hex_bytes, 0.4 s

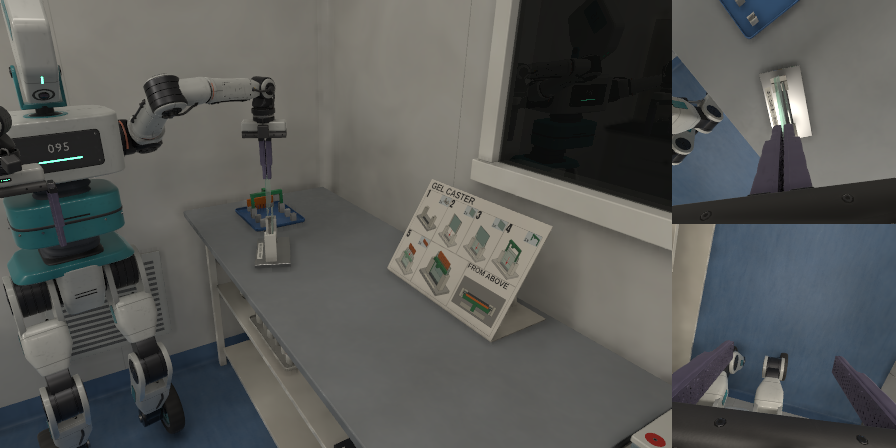R -639 418 879, 0 100 0, -78 0 -63, 128. L -212 420 1408, 0 100 1, 100 0 5, 2. Base. Camera 685, 0 38 92, 100 0 0

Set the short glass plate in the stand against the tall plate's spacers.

80080080080080080000076D8047FC80C7F776DFF7800800800
